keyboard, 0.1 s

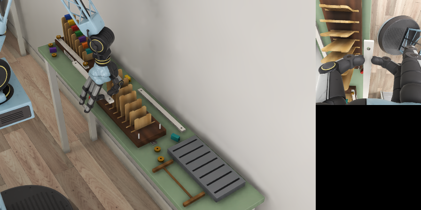R -217 1118 1416, -1 100 3, -83 0 -56, 15, tips 0 -21 157, 30 103 173, 0 17 159, -30 97 176. Base. Camera 1284, 0 63 77, 100 0 0

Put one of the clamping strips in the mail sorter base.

> d15 f3 s16 x14
